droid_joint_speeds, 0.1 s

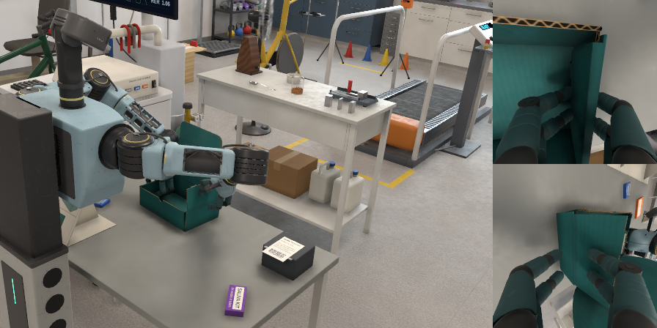R joints 93 58 -116 105 121 -42 -61, 457 -136 116, 3 61 -79, 5 79 61, 35, tips 18 -25 131, 19 26 132, -19 26 132, -19 -25 131. L joints 94 19 -127 87 91 -65 -25, 475 133 29, 1 19 -98, 4 98 19, 3, tips 19 12 128, 19 -7 126, -19 -8 126, -19 12 128. Torso joints 688. Base. Camera -728 -1196 968, 72 56 -41, 64 -77 7

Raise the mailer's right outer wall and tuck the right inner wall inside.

[-0.14, -0.34, -0.03, -0.15, -0.08, 0.15, 0.18, 0.68, 0.000, 0.000, 0.000, 0.000, 0.000, 0.000, 0.000, 0.000, 0.000, 0.000, 0.000, 0.000, 0.00, 0.00, 0.00, 0.00, 0.00, 0.00, 0.00, 1.00, 0.000, 0.000, 0.000, 0.000, 0.000, 0.000, 0.000, 0.000, 0.000, 0.000, 0.000, 0.000, 0.001, 0.000, 0.000, 0.00]
